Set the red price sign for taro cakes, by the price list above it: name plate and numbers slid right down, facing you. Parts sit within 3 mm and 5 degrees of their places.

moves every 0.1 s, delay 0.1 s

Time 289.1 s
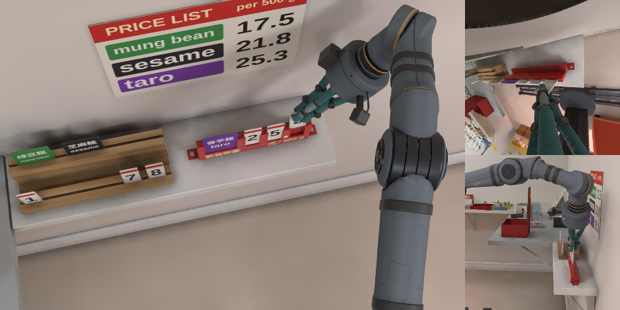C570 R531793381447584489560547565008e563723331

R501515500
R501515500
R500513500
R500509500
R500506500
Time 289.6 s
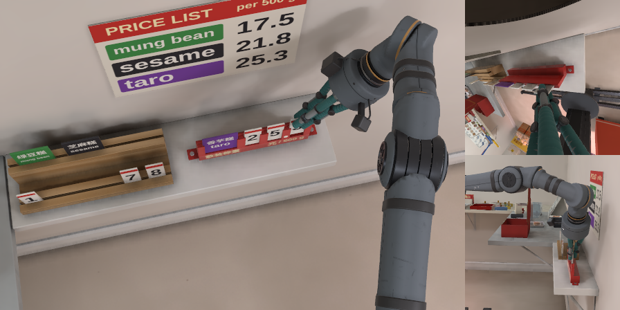C570 R531800381445583488559548564008e564728332

hold
R500502500
hold
hold
R500501500500500500540
R500501500500500500540
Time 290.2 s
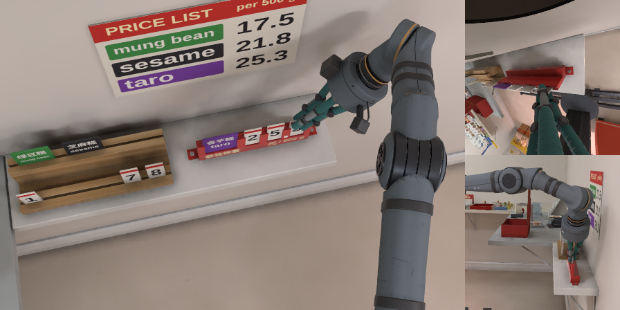C570 R531801381445583488560548564009e564728332

R500500500500500500540
R500499500500500500540
R500500500500500500536
R500500500
hold
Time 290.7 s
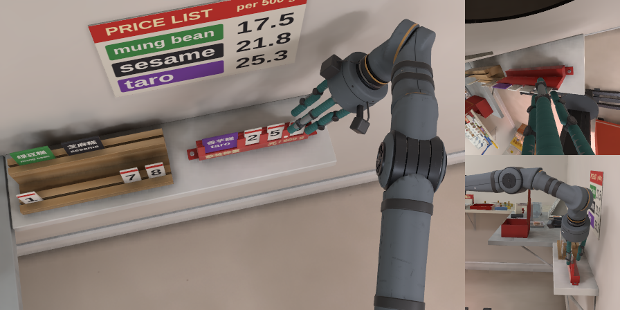C570 R531801381446583488560548564042e564728332

hold
hold
hold
R500496500
R500489500
R501480497e497488497
